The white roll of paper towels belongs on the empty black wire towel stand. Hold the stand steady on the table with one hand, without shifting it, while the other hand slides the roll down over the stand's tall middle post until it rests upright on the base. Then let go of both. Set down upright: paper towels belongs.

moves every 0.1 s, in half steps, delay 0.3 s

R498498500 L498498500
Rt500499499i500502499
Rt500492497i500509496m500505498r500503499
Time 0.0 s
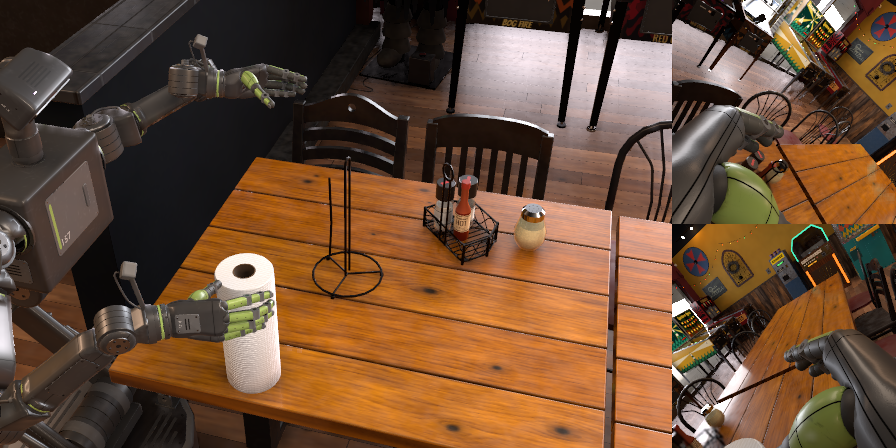C537 R459738518557523579582480446096t515488623i521606624m504606625r487607622l472604602e352780485 L474708644582519446445502417096t515512623i521394624m504394625r487393622l472396602e418734715

Rt499485492i500517490m500514492r500509495l499505497
Rt501480487i500522485m500516489r500515490l499511492
Rt501484487i500517487m500515488r500516488l498517485
Rt500491492i500509491m500509492l499513488
Ri500504495m500507494r500508493
Rt500498498r500506495l499504495
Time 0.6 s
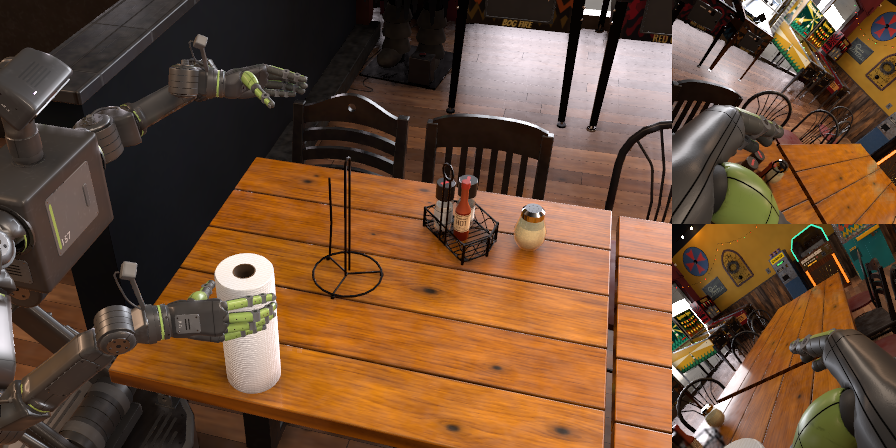C537 R459738518557523579582480446096t515474616i521621617m504619618r487616617l471610599e352780485 L474708644582519446445502417096t515512623i521394624m504394625r487393622l472396602e418734715

Rl499503496
Rm500501499
Li501500500r500511501l500502501
Li502500500m501500500r500542494l502524507
Li502500500m502500500r502563467l506554496
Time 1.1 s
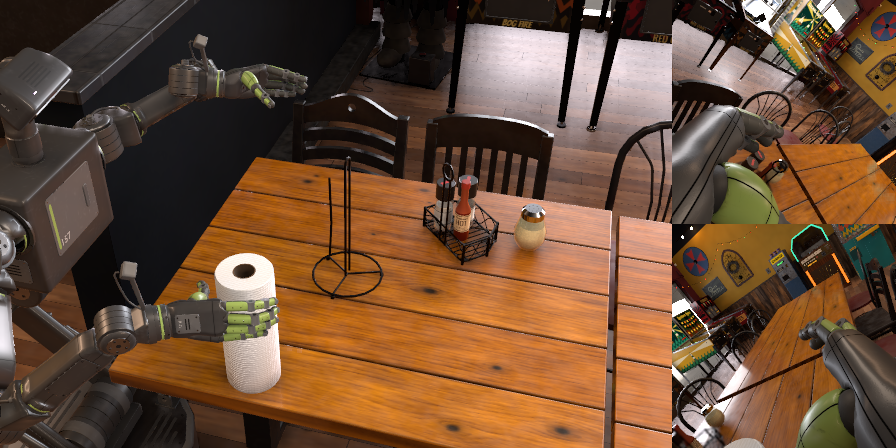C537 R459738518557523579582480446096t515464607i521630607m504630609r487630605l470623586e352780485 L474708644582519446445502417096t515512623i521394624m504394625r487393622l472396602e418734715

Lr503549448l507560468
Ll505537455
Ll501510466
Ll500500486
Lt500499500i500502501m500501500r500500495l500499494
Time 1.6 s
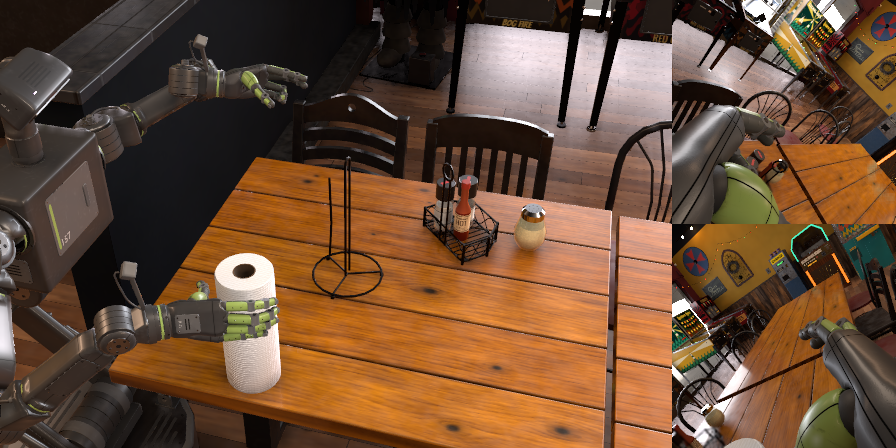C537 R459738518557523579582480446096t515463607i521630607m504630608r487631604l470623586e352780485 L474708644582519446445502417096t515512623i523394624m506394625r489458589l477452596e418734715

R494508503504498499500 L499512504500502500500t500496501i500503501m500502500
R488524504510494502500 L503534508500506500500t500492502i500507502m500504501l501500497
R481542507517488503500 L510558511500510500500t500496501i500503500m500501500l500500499
R475556508521484505500 L515578516500512500500t500489502i500503501m500504500r500499499l500499499
R473564508523482504500 L515592518498514500500t500496500i501503500r500499500l500499500
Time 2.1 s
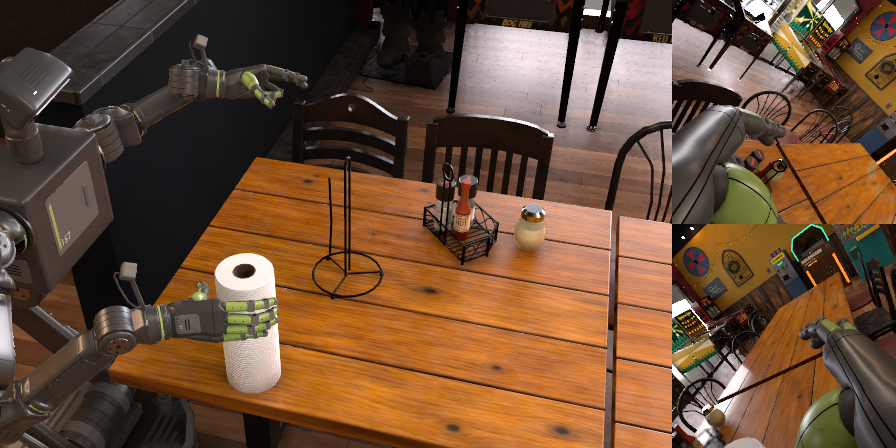C537 R459739518557522580582481447096t516463607i521630607m504630608r487631604l470623586e352781485 L475709644582519446444502417096t515511623i523396625m506395625r490460567l479461560e417735715

R473566510525480506500 L517598518498516498500m500505500
R475560510523482504500 L519604517500518498500t500500499i500507499m500505500
R481548507519486503500 L519604519500518500500t500498499i500502499m500505500
R488530504510492502500 L512576514500512502500t500497500i500502500m500505500
R494512503504496501500 L503534506500506502500i500501500m500505500
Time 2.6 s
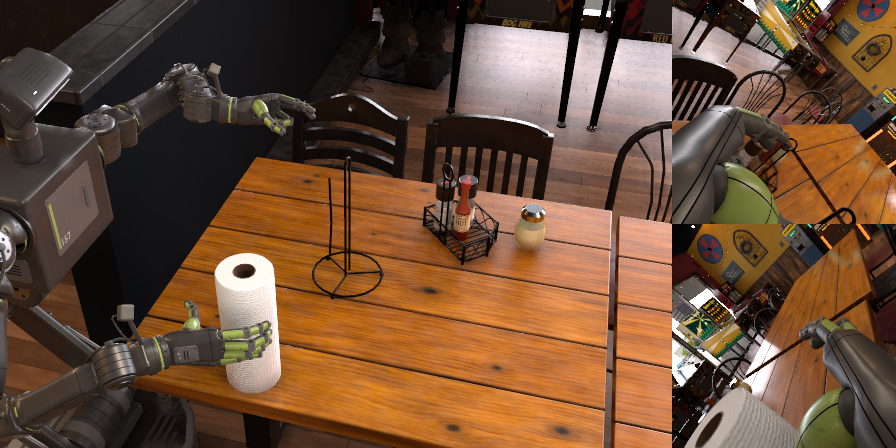C537 R453754521543508590590494457096t516463607i521630607m504630608r487631604l470624585e343790489 L478730647575518436435501424084t515501625i524404626m506400625r490459566l479461559e402743727

Lt500493501i500504500m500503500r500500499
L498498498500500500500t500486500i500507500m500505500r500500497l500500498
Lt500497500i500501500m500502500r500501500l500501500
Lt500506499i500498500m501499500e500504498
L500498500r500500502e500504498
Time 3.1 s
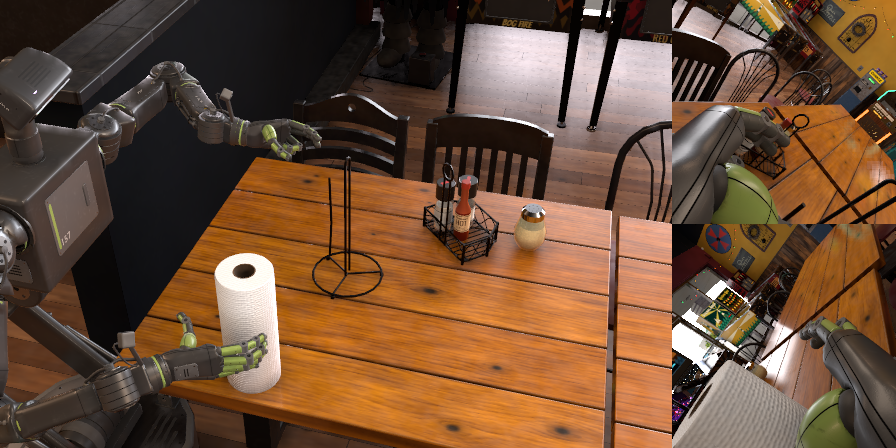C537 R450761522537500593593500463096t516463607i521630607m504630608r487631604l469624585e341795493 L481747650568518429428501431074t515497625i524409626m506408625r490459566l479460559e393743731

Ll500500501e500502498
Le500500498
Le500502498
Le500502498
Le500500498
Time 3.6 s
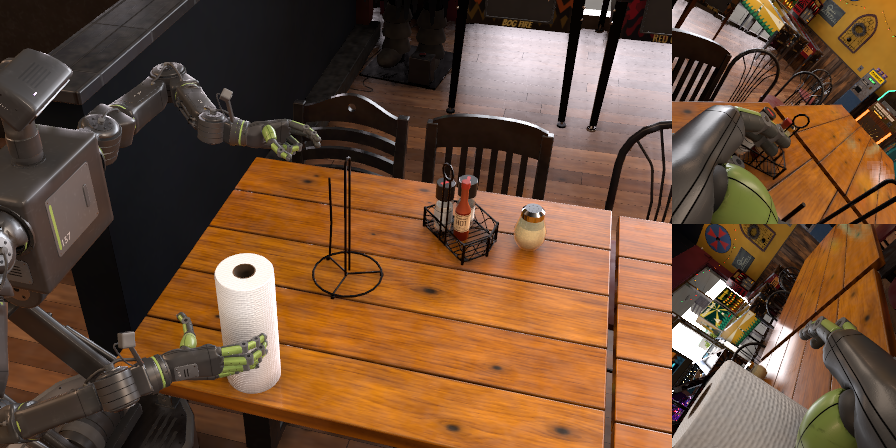C537 R450761522537500593593500463096t516463607i521630607m504630608r487631604l469624585e341796493 L481747650568518429428501431074t515497624i524409626m507408625r490460566l479461559e393744731

Le500500498
Le500500498
Re500500502 Le503562493
Le504584489
Le500604488
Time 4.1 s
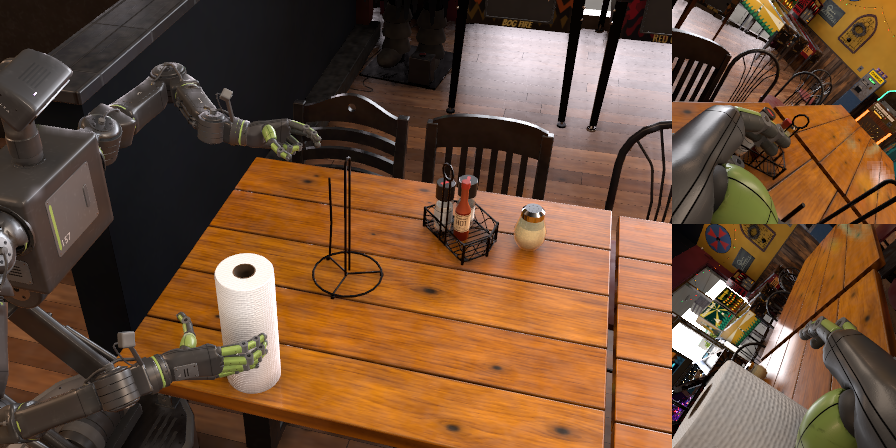C537 R450761522537500593593500463096t516463607i521630607m504630608r487631604l469624585e341796493 L481746650569518429428501430075t515498624i524409626m507408625r490460566l478461560e393744731

Le494620485
L500506528e489630480
Le489628469
L504522524498498500500t500496501m500501500e480602473
L510560513498508500500t500485500i500506500m499506499r500500498l501499498e459578484
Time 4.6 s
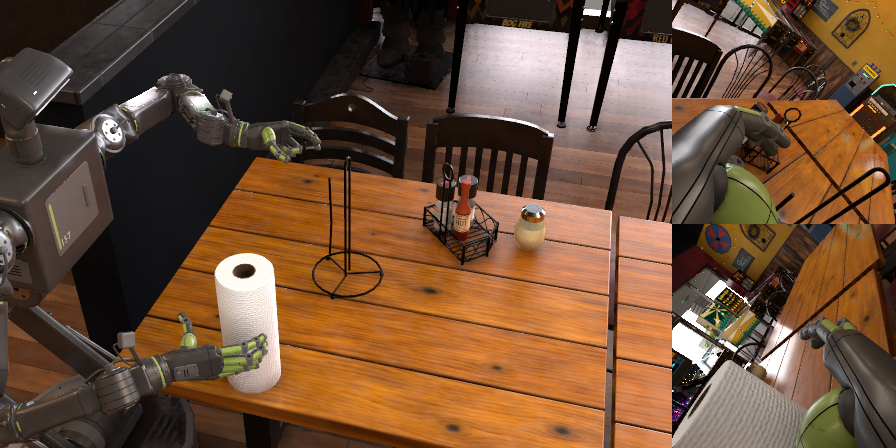C537 R450761522537500593593500463096t516463607i521630607m504630608r487631604l469624585e341796493 L481746646566518427426502433075t515498624i524409626m507408625r490460566l478461560e396754729

L518592511500514500500t500494500i500504500m500505500r499500500l501500500e446564490
L520604511500516500500t500497500i500504500m500505500e444554493
L521604505498516498500t500497500i500504500m500505500r500500501l500500501e458544488
L524604496498514500500t500497500m500505500
L526602486500508500500t500497500i500510500m500505500
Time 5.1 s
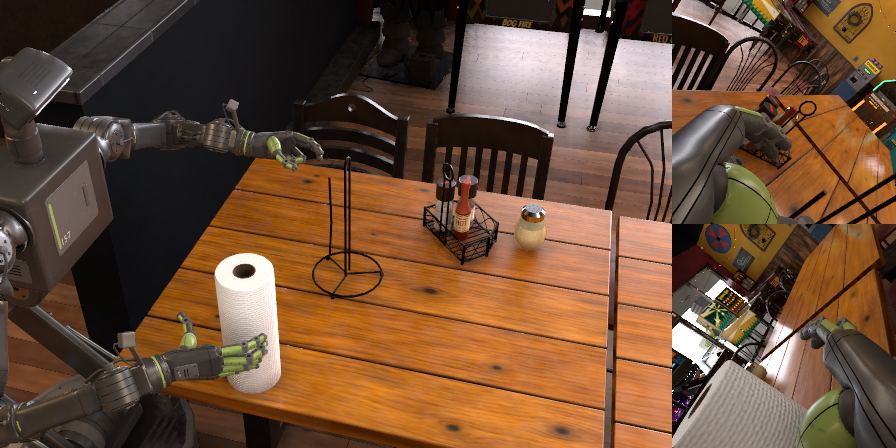C537 R450761522537500593593500463096t516463607i521630607m504630608r487631604l469624585e341795493 L482755651565518426425500434063t515490625i524412626m506412625r490460565l479461559e388779723

L525594476500504500500t500497500i500505500m500505500
L522580472t500496500i500505500m500505500
L518562475i500504500m500505500
L511540480t500496500m500504500
L505516491t500494499i500504499m500503499r500500499l500500499
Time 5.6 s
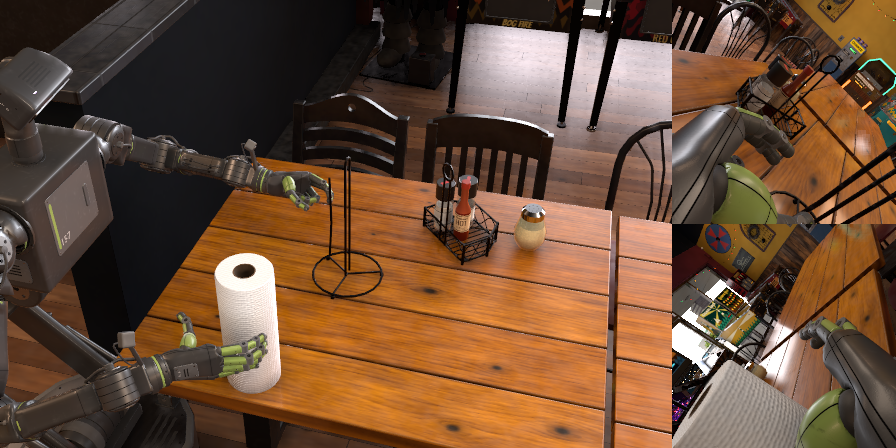C537 R450761522537500593593500463096t516463607i521630607m504630608r487631604l469624585e341795493 L489786649556517419418500443050t515486625i524422626m506420625r490460566l479461560e382793716

L500502498t500498500i500501500m500501500l501500500
Ll501500500
Ll500500501
hold
hold
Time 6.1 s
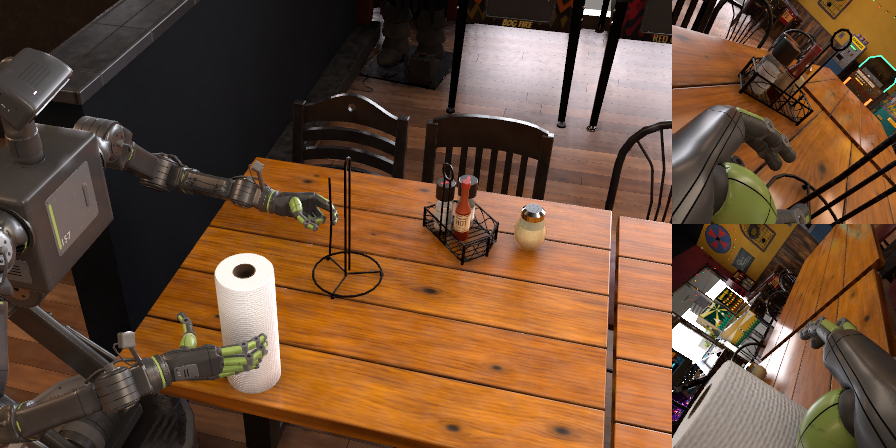C537 R450761522537500593593500463096t516463607i521630607m504630608r487631604l469624585e341795493 L492795645556517419417500443038t515479624i524427625m506426625r490460566l479461559e382800709

L498496502
L498494502
Lr500500501
hold
hold
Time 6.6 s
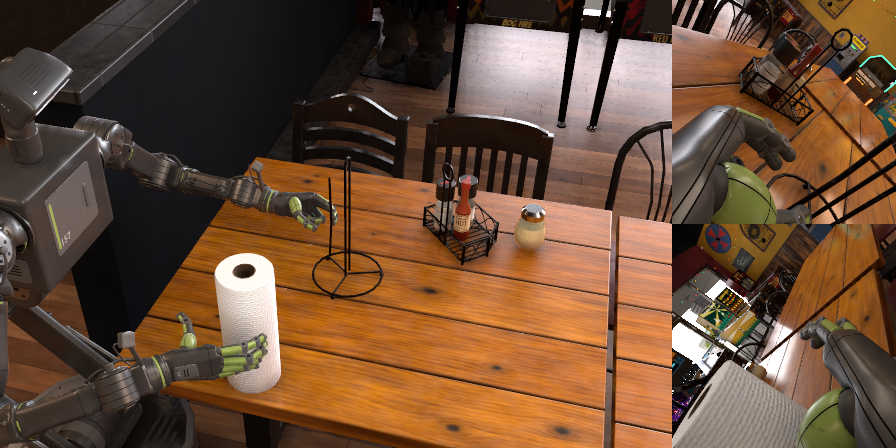C537 R450761522537500593593500463096t516463607i521630607m504630608r487631604l469624585e341795493 L492795645556517419418500443040t515481625i524426626m506426625r490460566l479461560e382800709

R506498515t500501500i500499501m500499501r500499501 L503500491t500497500i500502500m500501500l500500499e508500497
R513498532i500499500m500500501r500498502l501500500 L505502483t500492499i500505499m500503499r500500498l500500498
R521496545t499504503i500498502m500499501 L507502481t500497500i500502500m500501500r500500499l500500499
R525496553i500497503m500497503r500498502l501499502 L509504478t501491498i500505499m500504499r500500498l501500498
R522498551t500503502i500498501m500498500 L509504478t500499500i500502500m500504500r500500501l501500501
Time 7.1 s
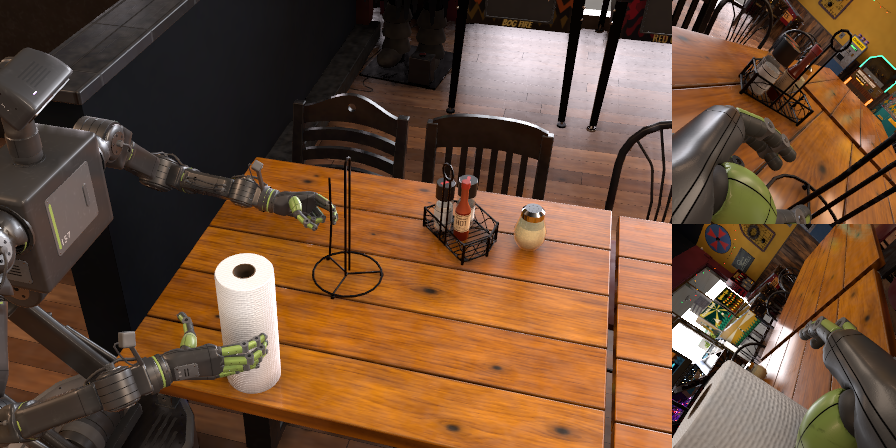C537 R450761522537500593593500463096t516463607i521630607m504630608r487631604l469624585e342795493 L492795645556517419418500443040t515481625i524426626m506426625r490460566l479461560e383800709

R517498544t500501502i500496503m500496504r500496503l501497503 L507502479t500498500i500504500
R514496538500500500500t500501500i500499501m500499500 L507500483m500503501l500500501
R512498535t500504503i500497503m500498501r500495504l501497504 L508500487i500501500m500500501
R511498533t500503503i500496503m500496503 L505500491t500492498i499504499m500504499r500500498l500500498
R511498529 L501500494t500499500i500501500m500501500r499500500l500500501
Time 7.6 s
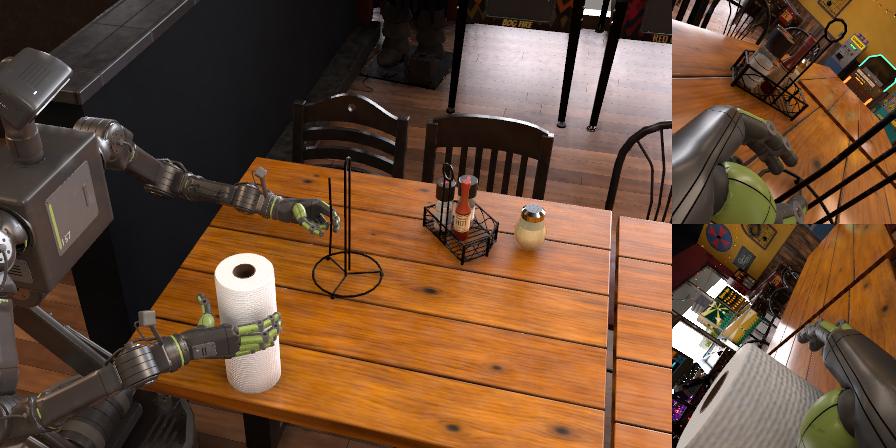C537 R456761536537500593593500463096t515467610i521626610m504627611r487627608l470622587e348796495 L495796639556517419418500443027t515473624i524432625m506431625r490460566l479461559e386803704

R505498517i500499500m500501499r500497502l500498502 L500498498t500492498i500504499m500505498r500500498l500500499
Rt500502500i500499500m500502498l500498502 Lt500501500i500499500m500501500r500500501l500500501
Rt500502500 Lt501493498i499504499m500504499r500499499l500500499
Rt500503502i500498502m500499501r500498502l501498502 Lt500503501i500498501m500498501r500500501l500500501
Ri500498502 Lt500497500i500502500m500501500r500500499l500500499
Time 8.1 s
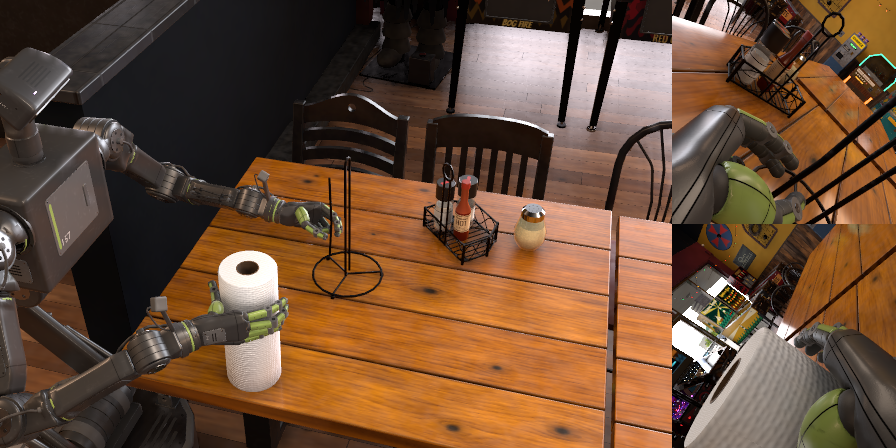C537 R459761544537500593593500463096t515471613i521621614m504623614r488622612l471618591e352797497 L496797636556517419418500443019t515469623i523436625m506434624r490460565l479461559e387804702

Rl500499501 Lt499502502i501502501m500503501r500500501l500500501
Rt500502501i500498501m500499501l500499501 Lt499500502m500503501
Rt500504502i500497502m500498502r500498501l500498501 Lt500500501i500503500m500504500
Rt500505502i500496502m500497502l500498502 Lt500496500i500505500m500505500
Rt500506503i500496502m500496502r500497502l500498502 Lt500495500i500505500l501500500
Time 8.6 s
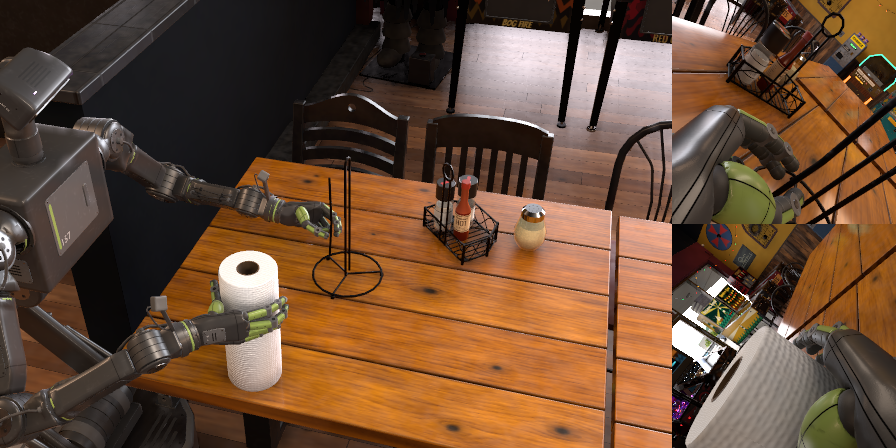C537 R459761544537500593593500463096t515474615i521619615m504624613r488619615l472616594e352797497 L496797636556517419418500443013t515466623i523438625m506437625r490460565l478461559e387804702

Rt500507503i500496502m500496502l500498502 Li500505500m500504500
Rt500501500i500499501m500499501r500498502 Lt500496500i500505500m500505500
Rt500501500i500499501m500499501r500498501l500498501 Lt500501500i500501500m500505500
Rt500501500i500498501m500498501r500498501l500498501 Lt500494498i499503499m500502499
Rt500504502i500497502m500497502r500498501l500498501 Lt501485494i498506497m499504496r500500497l500500498
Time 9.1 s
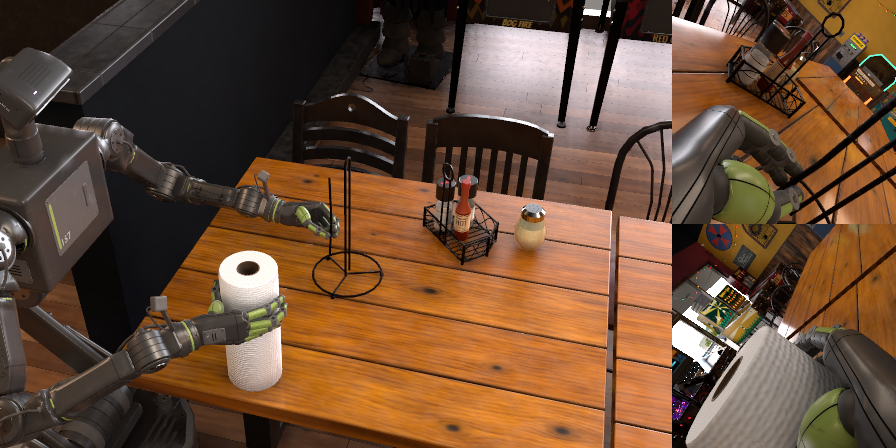C537 R459761544537500593593500463096t515480618i521615618m504620616r488616616l472613596e352797497 L496797636556517419418500443005t515463624i524443626m506443625r490460566l479461560e387804702

Rt500505502i500496502m500497502r500498501l500499501 Lt502477491i498509496m499507495
Rt500506503i500496502m500497502r500498501l500499501 Li498510496m499508495r500500497l501500497
Rt500507503i500496502m500497502r500498502l500498502 Lr500500497
Rt500508503i500496502m500497502r500497502 Lr500500497l501499498
Rt500509502i500494502m500496502l500497502 Lr500500497l500500498
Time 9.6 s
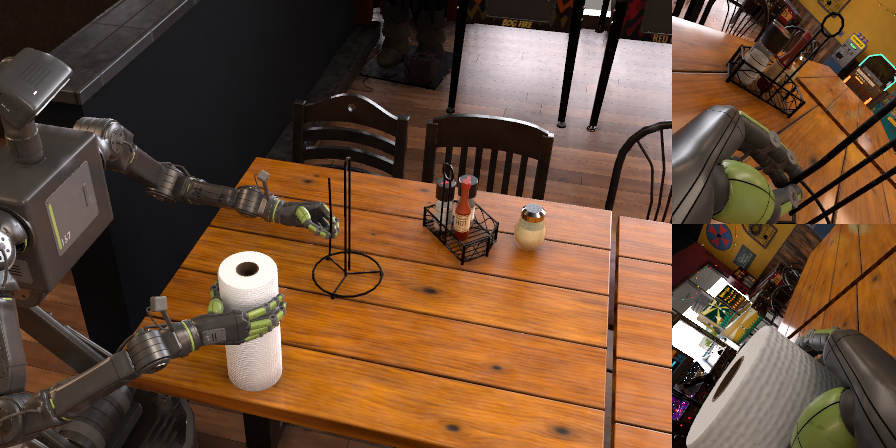C537 R459761543537500593593500463096t515484619i521611620m504616618r488613618l472610598e352797497 L496797636556517419418500443001t515461624i524445625m506445624r490460564l479461558e387804702

Rt500510502i500492503m500496502r500497501l500497502 Lr500500497l500500498
Rt500510502i500491503m500496501r500497501
Rt500512502i500490503m500497501l500498501 Lr500499497l500499498
Rt500514503i500489504m500497501r500497501
Rr500497501
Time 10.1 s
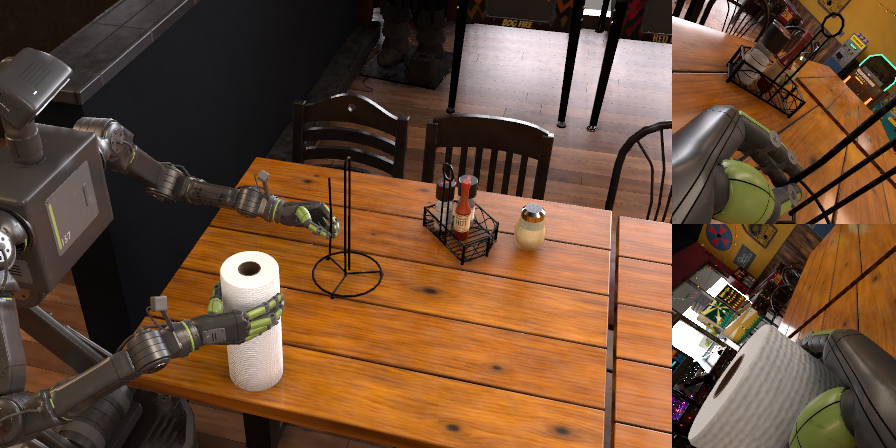C537 R459761544537500593593500463096t515489622i521609622m504611621r488609620l472606601e352797497 L496797636556517419418500443001t515461624i524445625m506445624r490460560l479461554e387804702

Rt501514503i499489504m500498501 Lr499499499l500499498
Ri499488503m500498501r500497501l500499501
Rt501514502i499488503m500497501r500496501
Rt501514502 Lm500508496r500498499
Rt501515502
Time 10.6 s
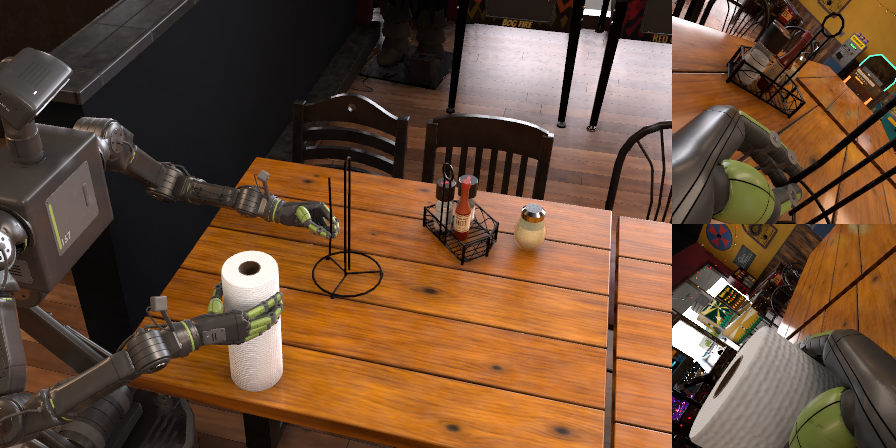C537 R459761544537500593593500463096t515491623i521607623m504607623r488607621l472604602e352797497 L496797636556517419418500443001t515461624i524445625m506445624r490459557l479459552e387804702

Rt500517504i500487504m500496502l500498501
hold
R498498500t500516503
Rt500517503i499486503m500496501l500498501
R498486500t500521503i499483503m500493501l500495503
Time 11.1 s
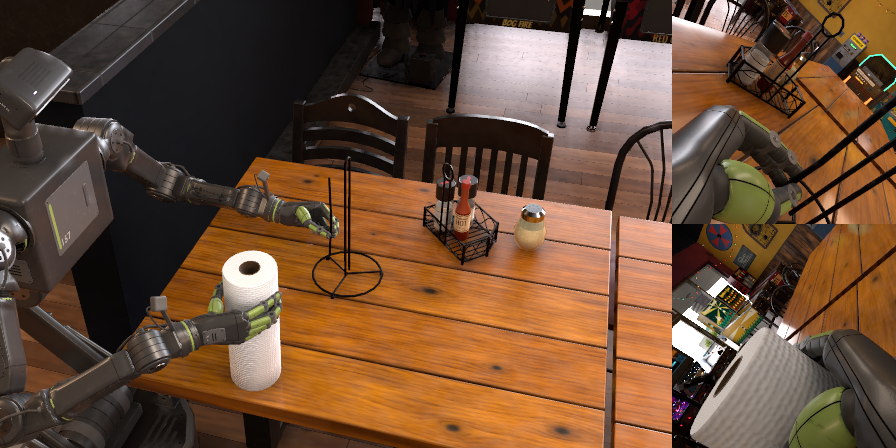C537 R459761544537500593593500463096t515493623i521605624m504605624r488604622l472603603e352797497 L496797636556517419418500443001t515461624i524445625m506445624r490457556l478459551e387804702

R498466500r500498500
R498442500
R498420500t502521503l500501500
R498404500e541464488
R498396502t502520503r500499500l500499500e547458489
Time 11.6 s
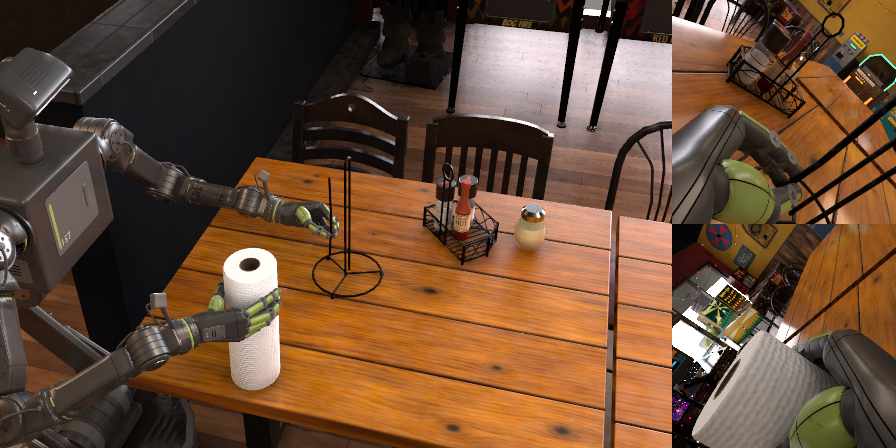C537 R459759544537500593593500463093t514494625i521602625m504601626r488603622l472598606e353795496 L496797636556517419418500443001t515461624i524445625m506445624r490457556l478459551e387804702

R501392506l500497501e553452490
R504392512e560446495
R511394520500502500500 Lt502481492i497511495
R517396532t498519502r500499500l501501500
R523404543500502500500
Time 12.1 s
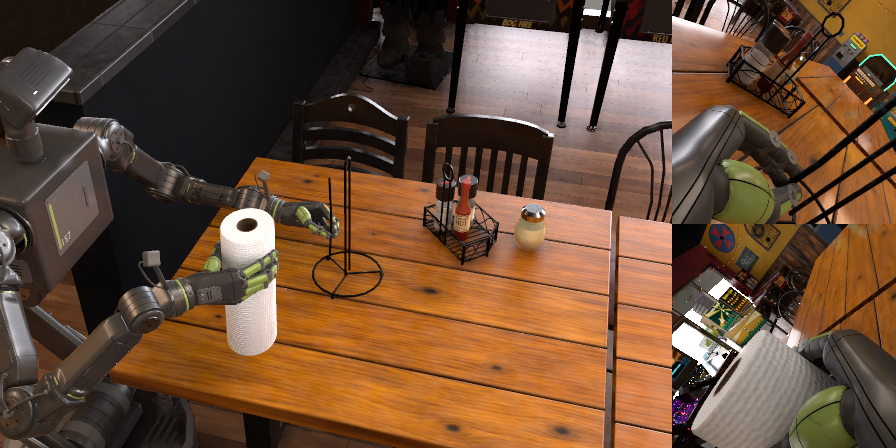C537 R459736544537500593593500463090t516495625i520601625m504600626r488601622l472596606e364785493 L496797636556517419418500443001t515461624i524445625m506445624r490457556l478459551e387804702

R528410552500504500500
R536418559500506500500
R539426565500506498500 L498498500
R541432570500506498500t500517502i500488502r500498500l500499500
R544436574500506500500
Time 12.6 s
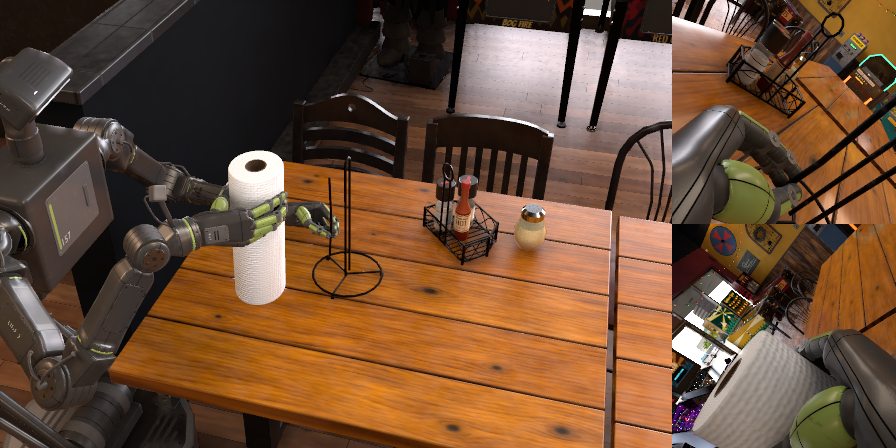C537 R466707553539500592592500461089t514496625i520601625m504599626r488601622l472596606e383768496 L496797636556517419418500443000t515461624i523446625m506445624r490457556l478459551e387804702

R546438576500506500500e558440570
R546440574t501518503r499498500l499499501e547440568
R544442574500504500500e533422554 Le500500500
R544442574500506500500e519406542
R544448572500506500500t501517502r500497501l500497501e511406543
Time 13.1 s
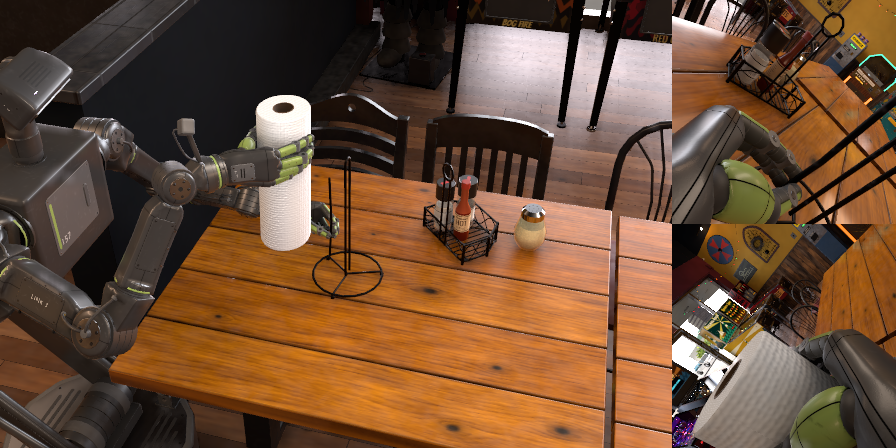C537 R478689572543500590590500457089t514495625i520600625m504599626r488600622l472596606e400751511 L496797636556517419418500443000t515461624i523446625m506445624r490457556l478459551e387804702

R545454570502506500500e511424559
R540464559
R530474546
R518486527500502500500
R506492509t500518502m500496500l501499501
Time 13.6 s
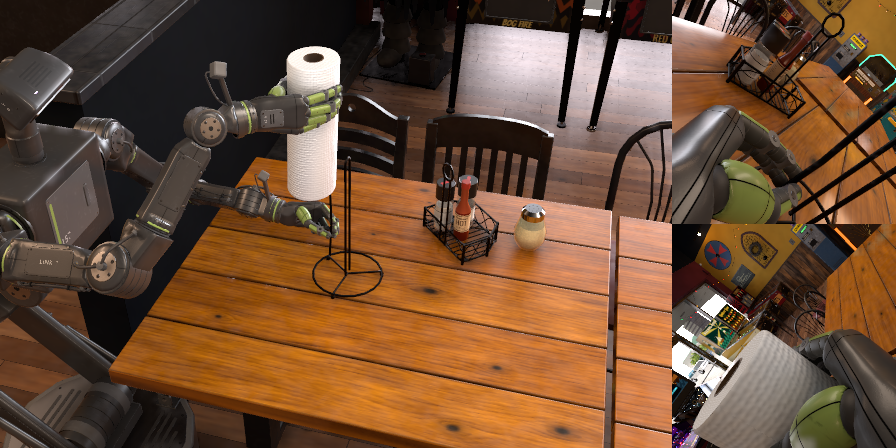C537 R491675593547500588588500453088t515496625i520600625m504599626r487600622l472595607e406729526 L496797636556517419418500443000t515461624i523445625m506445624r490457556l478459551e387804702

hold
hold
hold
hold
hold
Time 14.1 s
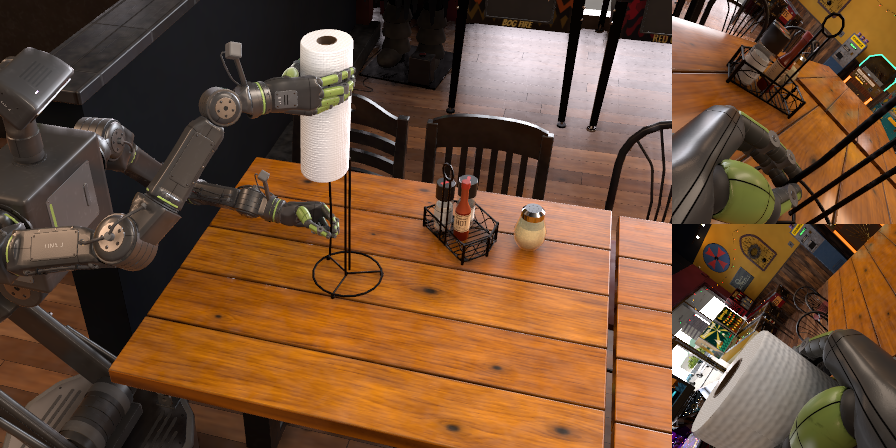C537 R496671600548500588588500452089t515495625i520600625m504598626r487599622l472595607e407723534 L496797636556517419418500443000t515461624i523445625m506445624r490457556l478459551e387804702

Ri500490501
R495496497
hold
hold
hold
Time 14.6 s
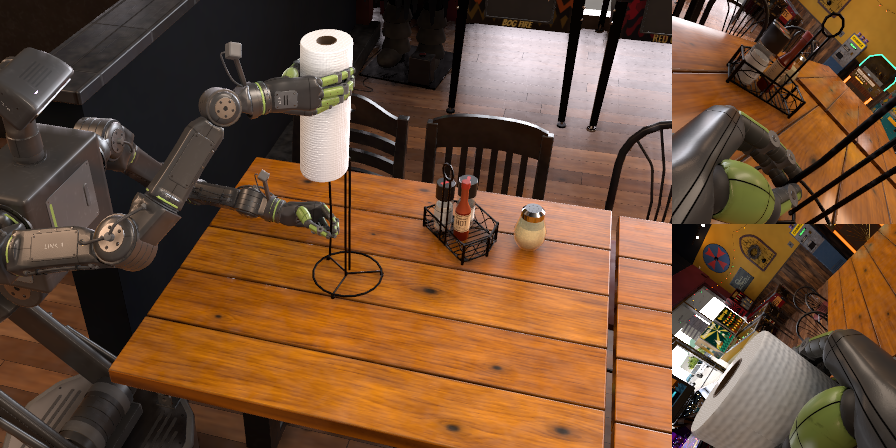C537 R496671600548500588588500452089t515495625i520599625m504598626r487599622l472594607e407723534 L496797636556517419418500443000t515461624i523445625m506445624r490457556l478459551e387804702

R504498514500500498500e500490510
R515498532e498480525
R526500551499500496500e499468543
R531500558499500494500e497464555
R529500554e495466557
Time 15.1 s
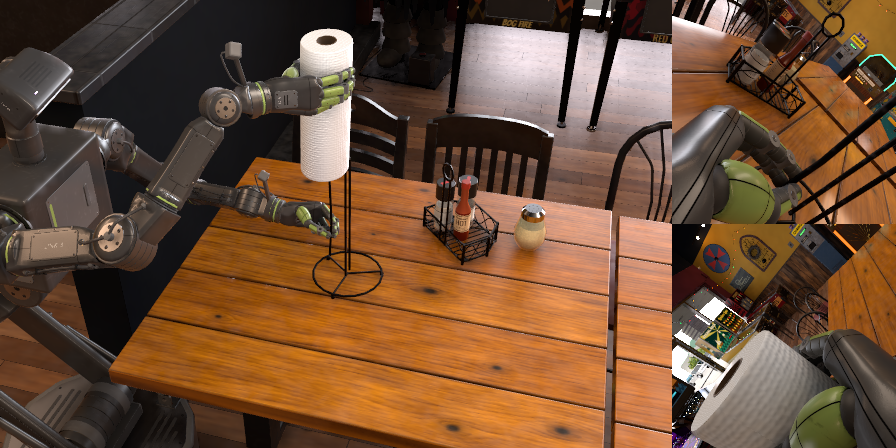C537 R497671601548500588588500452088t515495625i520599625m504598626r487599622l472594607e407723535 L496797636556517419418500443000t515461624i523446625m506445624r490457556l478459551e387804702

R521500541500502498500e496474553
R512506526500502498500e497488535
R506514515e499498516
R503524504t498519502r501498501l500498501e502502498 Lt501481493m500508497
R498530500e502506486
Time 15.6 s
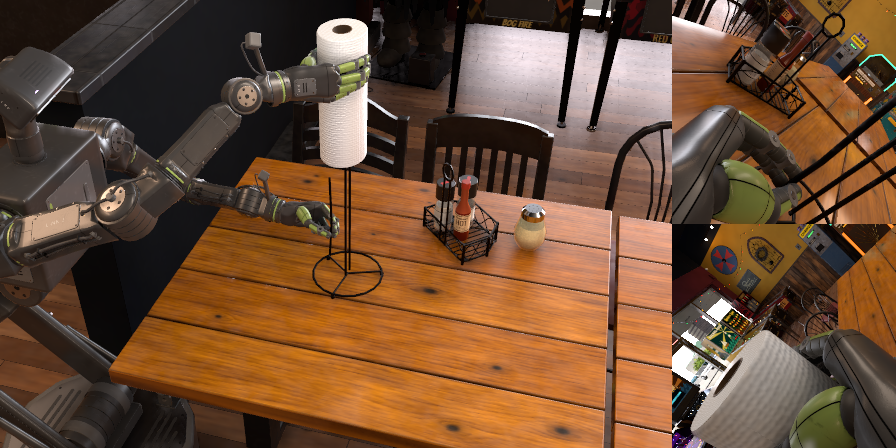C537 R505672615548499588588497452088t515495625i520599625m504598626r487599622l472594607e407714548 L497797637556517419418500443000t515461624i523446625m506445624r490457556l478459551e387804702

R495536497e501506478
R496540499i501491502r500499500e500506476
R497552496500496500500e502510471
R498568498500494500500e503518469
R497584496500494500500e507536469
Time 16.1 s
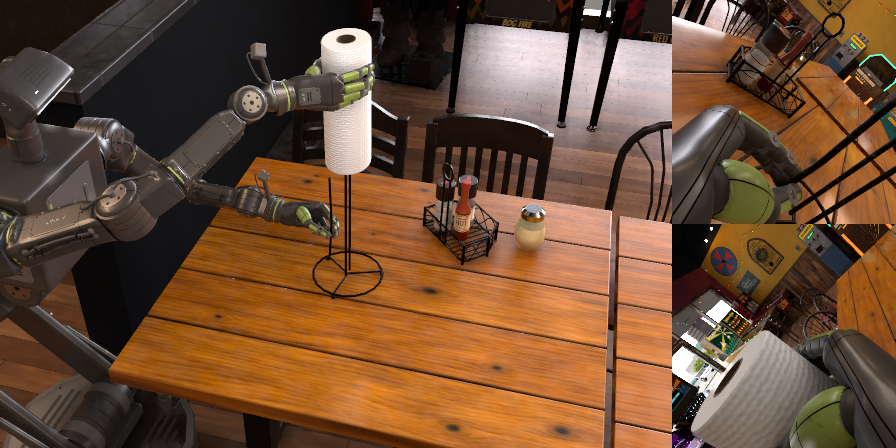C537 R506680617548499588588496452088t515495625i520599625m504598626r488599623l471594607e407715546 L496797636556517419418500443001t515461624i523445625m507445625r490457556l478459551e387804702

R496594499500494500500e511560470
R498598498500492500500e515578477
R498598498500492500500e511584482
R498598498500494500500e508586489
R497596496500494500500e504582489
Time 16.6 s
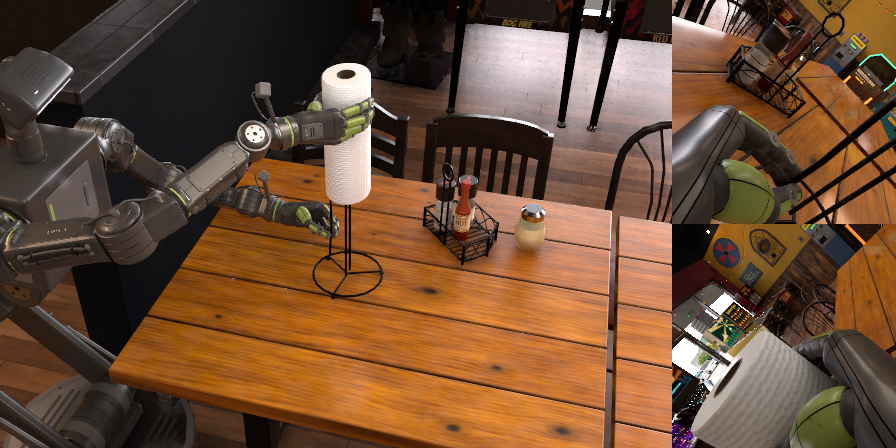C537 R506700617544499590590496456088t515495625i520599625m504598626r488599623l472594607e408723538 L496797636556517419418500443001t515461624i523445625m507445625r490457556l478459551e387804702

R497598496502492500500e499586496
R498596498502492500500e495592505
R500596498500494500500e492592513
R498588500500494498500e488580516 Lt501481492i499510496
R498574500e488560514
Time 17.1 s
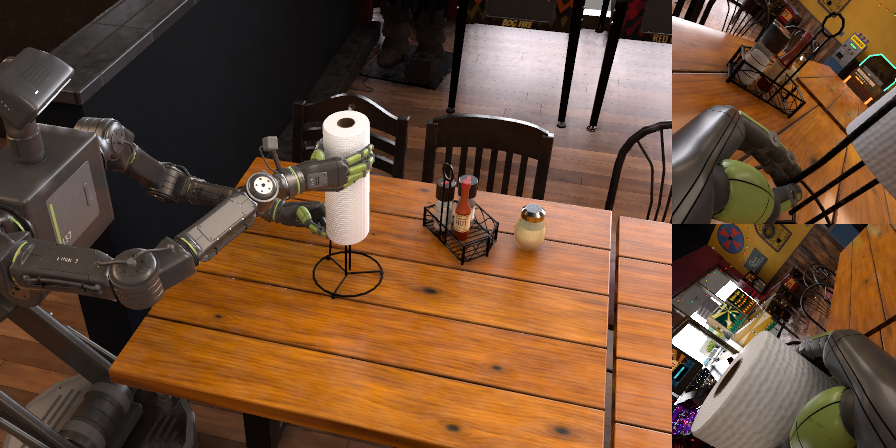C537 R507727617538499592592497462088t515495625i520599625m504598626r488599623l472594607e410747534 L496797636556517419418500443001t515461624i523445625m507445625r490457556l478459551e387804702

R498556498500496500500e492540511
R497540496e493528509
R496526499t500520503i500490502l501497501e495520507
R496520501e495516507
R498520498e497514507 Lm498509495
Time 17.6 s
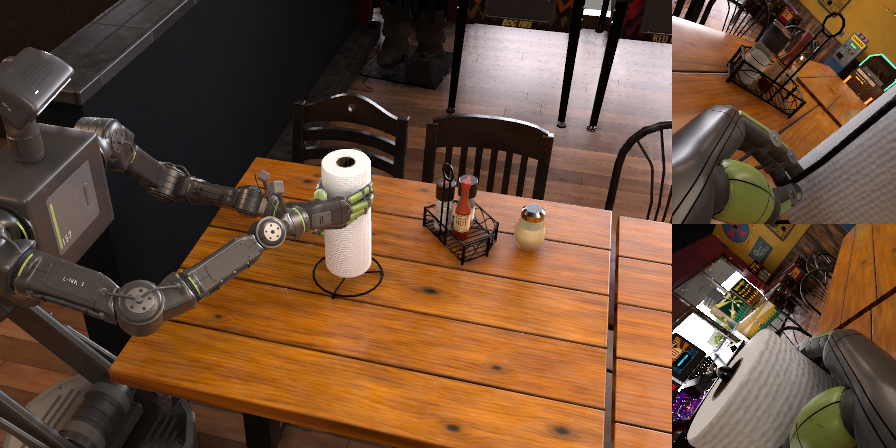C537 R507750617534499594594496466092t514493624i520601625m504599626r488600623l471595607e407766537 L496797636556517419418500443001t515461624i524445625m507445625r490457556l478459551e387804702

R498510498e499506504
Rt498522503m501495500r500498501l501498501e501502504
hold
Lt502481492m500508496
Rt497517503i500491502m500496500r500499500
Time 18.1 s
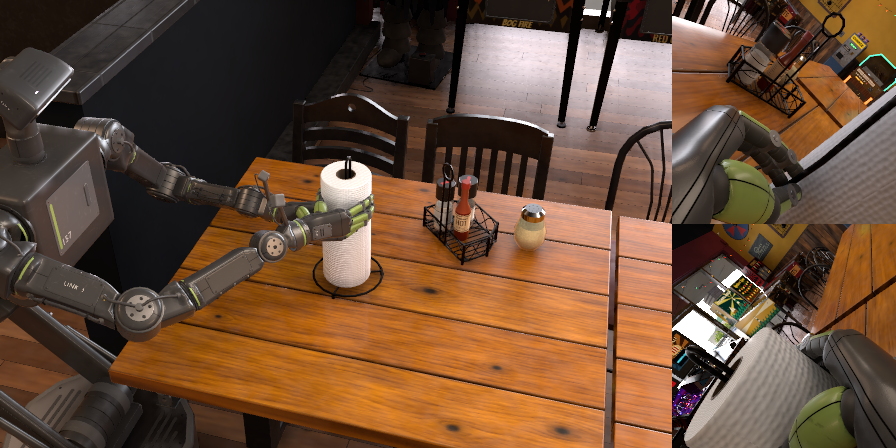C537 R507756617533499594594496467096t516490624i520603624m504601626r488601622l472595607e406770538 L496797636556517419418500443000t515461624i524445625m506445625r490457556l478459551e387804702

Rt499506502i500497501m500498500r500499500l500499500
Rt500500501i500501500m500501500r500501500l500501500
Rt500499500i500502500m500503500r500502499l500502499
R498498498t499499499i500503499m500504499r500504498l500503499
Rt498491495i500510495m500509495r500510494l500512493
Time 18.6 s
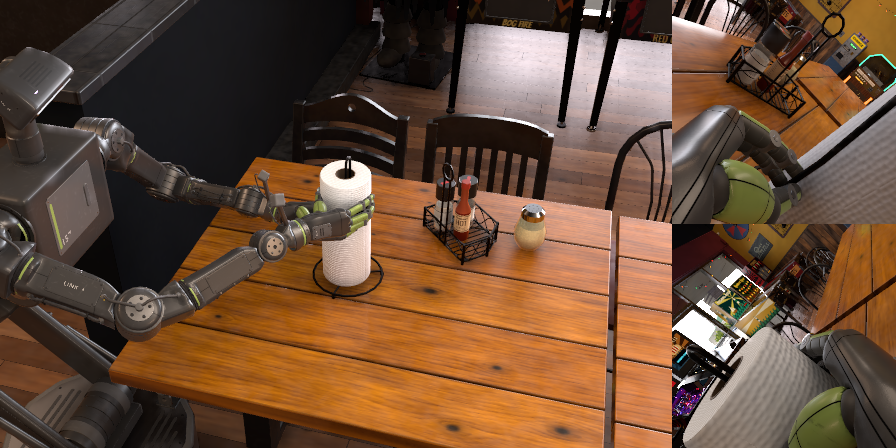C537 R507756617533499594594496467096t517487623i520604624m504602626r488603622l472597606e406770538 L496797636556517419418500443001t515461624i524445625m506445625r490457556l478459551e387804702

Rt498491494i501510494m500510494r500510494l501510494
Rt499496496i501506496m500508495r500508496l501507496
Rt501501500i500499500m500503499r500502500l500504497
Rt501503502m500500501l499504497
Rt499502501i500498501m500499501
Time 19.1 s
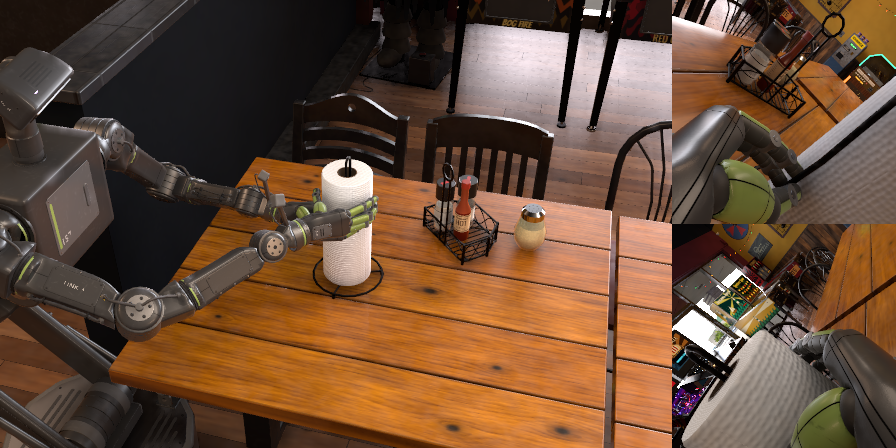C537 R507757617533499594594496467096t516478618i521615619m504612621r488613617l472607601e406770538 L496797636556517419418500443000t515461624i524445625m506445625r490457556l478459551e387804702

Rt501501501
R495498495t499499499i500501499m500501499r500501499l500502498 Lt501486494i498508497m500506497
R491496481 Lt500495498i499503499m500502499
R486494464t499498498i500504497m500504497r500504497l500504497 Lt500501500i500499500m500499500
R480492449t499496498e485510456 Lt500503500i500497500m500497500
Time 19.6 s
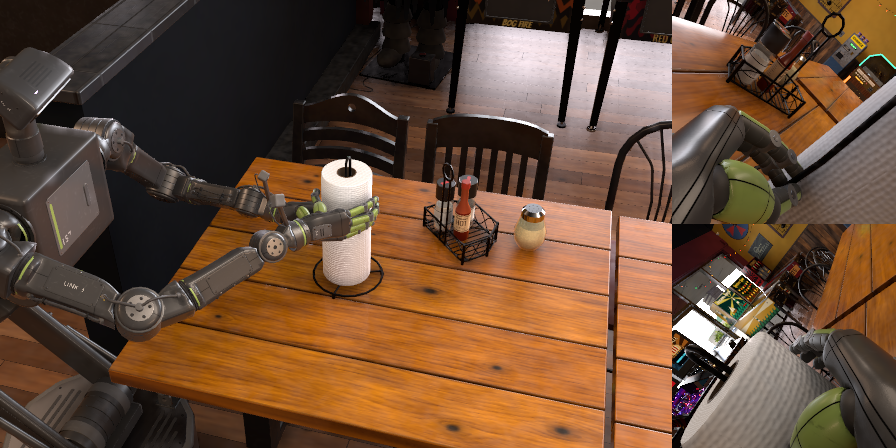C537 R507757617533499594594496467096t516479618i521614619m504615621r488615617l472612597e406770538 L496797636556517419418500443001t515461624i524445625m506445625r490457556l478459551e387804702

R476488439t500495497i500506496m500506496r500506495l499505496 L496496501t500501500i500499500m500499500
R473480431t499495497i500506496m500506496r500505496l499504496 L489494510t500502500i500498500m500498500
R472470427t500494496i500505496m500505496r500505496l499504496 L481490523t500506500i500494500m500494500r500501501l500500501
R473462429t500493494i500506495m500506495r500506495l499504495 L475484532t500518500i500482500m500482500r500502504l500501503
R475460433t501495496m500505496r500505496l499504495 L473476537t500505500i500494500m500494500r500501503l501503504
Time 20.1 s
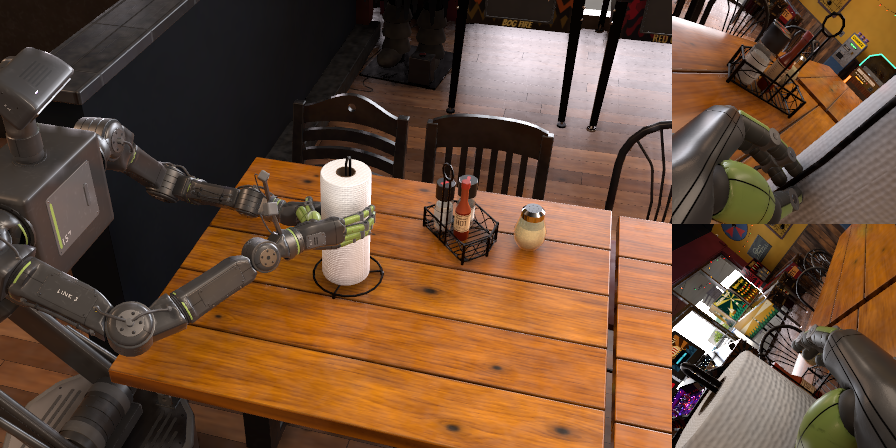C537 R503755606533499594594496467096t515475616i521619616m504620617r488620613l472617592e402772528 L496797637556517419418500443006t515464624i524443625m506443625r490457556l478459551e387804702

R479466445t501496496i500505496m500505496r500506495l499504495 L470462541t500512500i499488500m500488500r500501506l501502505e479462550
R483474458t500497496i500503497m500503497l498505494 L467450546t500504500i499496500m500496500e476452556
R488484478t500497497i500502498r500502498l499503496 L467444546t500516500i499484500m500484500l501500503e476446554
R495494493l499503496 L468446541t500504500i500496500m500496500r500500502l500500502e475446548
L475456532t500513500i500488500m500487500r500500502l500500502e480456538
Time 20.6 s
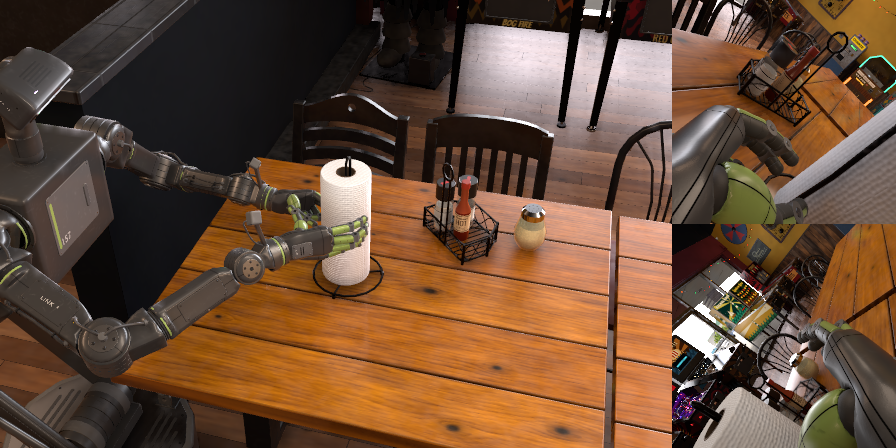C537 R497747589534499594594496466096t515466609i521628609m504629610r488629606l471621588e397765511 L490792646556517419418500443030t515475624i524431626m506430625r490459560l479461555e381798711

L481468523t500521500i500480500m500479500e484468525
L490482512t500525498i500479499m500476500r500501501l500500501e492484511
Li500487499r500501501e496496503
L498496498i500493499
Li500496499
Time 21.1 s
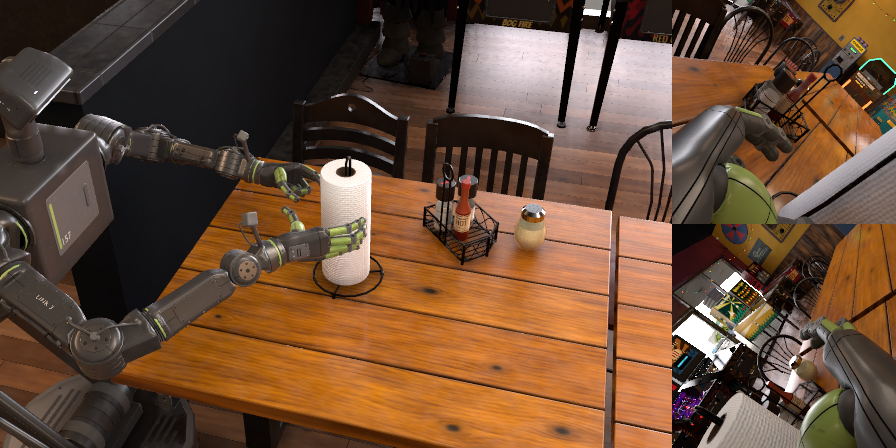C537 R496745586533499594594496467096t515464606i521629607m504630608r488631604l470623585e396763508 L483780656556518419418500443070t515495625i524410626m506409626r490459565l478461559e375785723

hold
hold
hold
hold
hold
